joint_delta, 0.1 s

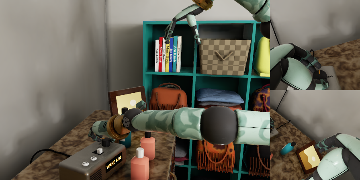R joints 153 -9 17 29 -12 -87 16, 450 -73 1120, 0 0 -100, 100 0 0, 81, tips 13 -10 103, 18 89 104, 3 90 105. L joints 96 25 68 51 106 18 -132, 631 107 834, 26 -60 -76, -96 -22 -15, 25, tips 13 -19 105, 19 -57 105, 4 -56 105. Torso joints 536. Camera 252 734 1155, 40 -89 -23, -91 -41 0

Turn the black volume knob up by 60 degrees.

R501500500502500501500500 L536512504501508558504509t500504499i500493500m500494500
